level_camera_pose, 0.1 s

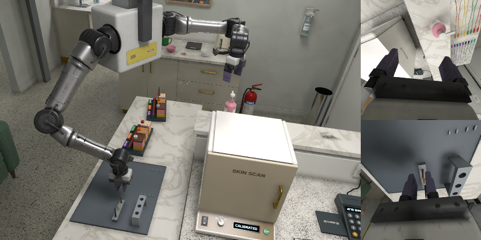R -206 1025 932, 0 100 0, 99 0 -12, 22. L 291 575 1260, 0 100 0, 62 0 79, 94. Base. Camera 1134, 4 56 83, 100 -7 0
R448756483500600500599500488022 L573644565500600500562500579094 B500500500

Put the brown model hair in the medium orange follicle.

R448760478500600500599500485022
